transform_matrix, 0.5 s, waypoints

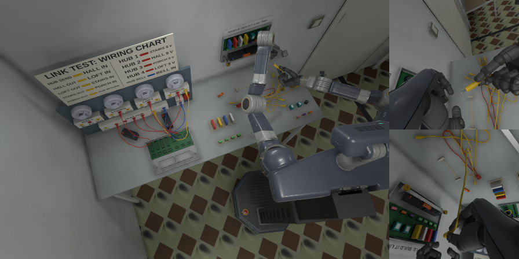R 611 25 347, 80 58 13, -5 28 -96, 0, tips 14 38 124, 16 55 126, 7 44 68, -10 42 60, -21 41 54. L 654 83 367, -14 9 -99, -63 76 16, 13, tips 17 -27 107, 17 -67 108, 7 -43 74, -10 -40 66, -21 -39 59. Base. Camera -113 537 1474, 36 -1 -93, -11 -99 -3
right matrix: 0.596 -0.052 0.801 0.611 -0.761 0.284 0.584 0.025 -0.258 -0.958 0.129 0.347; gripper: 0.000; thumb: 0.014 0.038 0.124; index: 0.016 0.055 0.126; middle: 0.007 0.044 0.068; ring: -0.010 0.042 0.060; little: -0.021 0.041 0.054
left matrix: -0.766 -0.627 -0.142 0.654 -0.640 0.763 0.089 0.083 0.052 0.159 -0.986 0.367; gripper: 0.013; thumb: 0.017 -0.027 0.107; index: 0.017 -0.067 0.108; middle: 0.007 -0.043 0.074; ring: -0.010 -0.040 0.066; little: -0.021 -0.039 0.059
base: 0.000 0.000 0.000

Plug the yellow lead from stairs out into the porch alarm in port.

right matrix: 0.596 -0.052 0.802 0.611 -0.761 0.283 0.584 0.027 -0.257 -0.958 0.129 0.347; thumb: 0.015 0.044 0.123; index: 0.017 0.049 0.124
left matrix: -0.370 -0.927 -0.057 0.627 -0.929 0.369 0.019 0.208 0.003 0.060 -0.998 0.216; gripper: 0.014; middle: 0.007 -0.043 0.073
